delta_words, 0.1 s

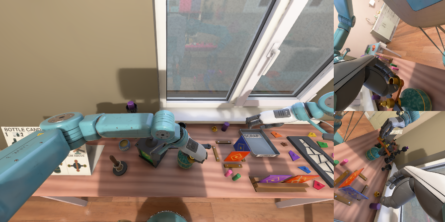R 407 400 315, 7 95 32, -98 0 21, 35, tips 15 22 124, 21 71 125, 4 72 126. L 106 445 196, 13 96 23, -92 3 40, 20, tips 15 -26 124, 22 -61 126, 4 -60 126. Base. Head 0 44. Camera 649, 0 69 72, 100 0 0

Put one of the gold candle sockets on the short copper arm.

R right 0 open 1t500500500i500500500m500500500 L up 3 open 4t500501500i500497500m500497500
